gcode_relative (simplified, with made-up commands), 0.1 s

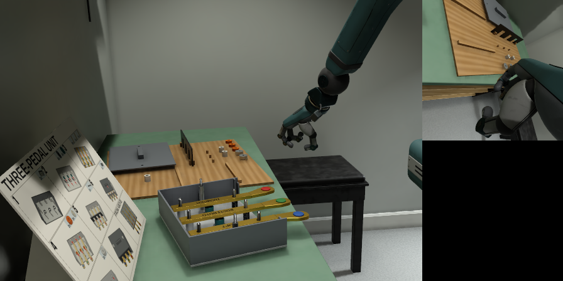R 540 338 877, 16 -14 -98, 64 77 -1, 21, tips 17 22 106, 17 72 107, 6 43 74. Base. Camera -724 530 1261, 96 4 -27, 3 -100 -4

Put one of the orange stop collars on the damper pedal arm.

G91 G1 X0.0 Y0.0 Z0.0 A0.0 B0.0 C0.0 S21.2
M100 (base) 30.2 0.2 0.6
